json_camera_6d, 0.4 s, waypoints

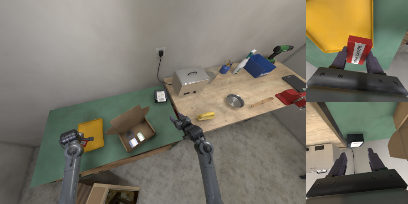R 162 104 742, -31 -33 89, -92 33 -20, 58. L -516 286 719, -34 46 82, -8 85 -52, 51. Base. Camera 875, 0 -52 -86
{"right": {"position": [0.162, 0.104, 0.742], "rotation": [0.231, 0.883, 0.409, -0.921, 0.334, -0.200], "gripper": 0.058}, "left": {"position": [-0.516, 0.286, 0.719], "rotation": [0.936, 0.245, 0.252, -0.083, 0.851, -0.518], "gripper": 0.051}, "base": [0.000, 0.000, 0.000]}

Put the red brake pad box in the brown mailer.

{"right": {"position": [0.162, 0.103, 0.742], "rotation": [0.231, 0.882, 0.410, -0.922, 0.334, -0.198], "gripper": 0.058}, "left": {"position": [-0.363, 0.319, 0.685], "rotation": [0.785, 0.618, 0.030, -0.547, 0.717, -0.432], "gripper": 0.049}, "base": [0.000, 0.000, 0.000]}
